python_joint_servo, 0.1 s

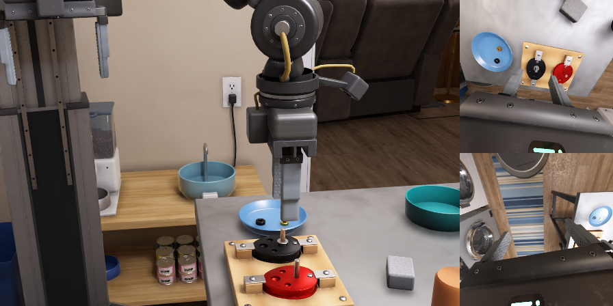R joints 127 -15 -132 97 -34 31 -157, 454 41 223, 1 0 -100, 0 100 0, 110. L joints 90 8 -129 33 -67 32 17, 676 283 92, 1 0 -100, 97 -24 0, 53. Torso joints 812. Camera 1231 35 372, -89 29 -34, 31 95 -1
right.servo_j([2.223, -0.254, -2.309, 1.689, -0.595, 0.539, -2.745])
right.gripper.move(0.110)
left.servo_j([1.572, 0.147, -2.257, 0.577, -1.161, 0.561, 0.301])
left.gripper.move(0.053)
torso.move(0.812)

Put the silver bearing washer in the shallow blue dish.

right.servo_j([2.218, -0.256, -2.311, 1.689, -0.594, 0.534, -2.744])
left.servo_j([1.524, 0.135, -2.290, 0.546, -1.101, 0.572, 0.327])
left.gripper.move(0.030)
torso.move(0.815)
